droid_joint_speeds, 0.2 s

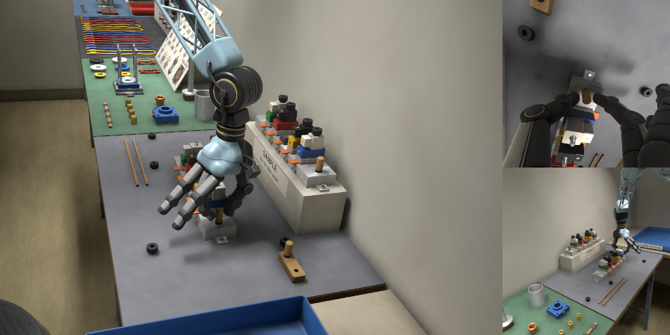R joints 19 52 -36 97 37 46 116, 542 -487 66, -7 1 -100, -99 13 7, 23, tips 0 -24 175, 30 119 161, 0 22 177, -30 122 159. Torso joints 530. Camera -73 -1199 681, 62 63 -47, 74 -66 9

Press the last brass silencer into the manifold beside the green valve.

[-0.01, -0.06, -0.03, -0.01, -0.05, 0.06, -0.02, 0.80, 0.000, -0.026, 0.007, 0.000, 0.009, -0.003, 0.000, 0.019, 0.005, 0.000, 0.000, 0.000, 0.000]
